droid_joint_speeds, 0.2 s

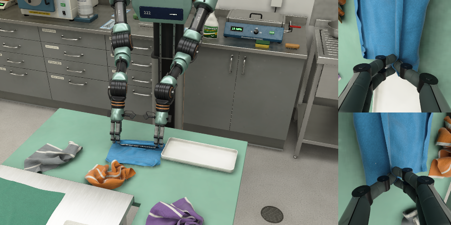R joints 42 -13 36 -15 -54 12, 698 -96 892, 42 2 -91, 91 1 42, 0, tips 0 -6 146, 12 3 147, -12 5 147. L joints 38 -14 42 -15 -57 12, 689 98 892, 42 -1 -91, -91 -1 -42, 0, tips 0 7 146, 12 -5 147, -12 -5 147. Torso joints 860. Base. Camera 1926 349 1884, -83 -14 -55, -17 99 1

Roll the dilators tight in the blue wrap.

[0.08, 0.01, -0.19, -0.03, 0.17, 0.05, 1.00, 0.000, 0.000, 0.000, 0.000, 0.000, 0.000, 0.000, 0.000, 0.000, 0.03, 0.01, -0.09, 0.00, 0.12, 0.02, 1.00, 0.000, 0.000, 0.000, 0.000, 0.000, 0.000, 0.000, 0.000, 0.000, 0.000, 0.000, 0.000, 0.00]
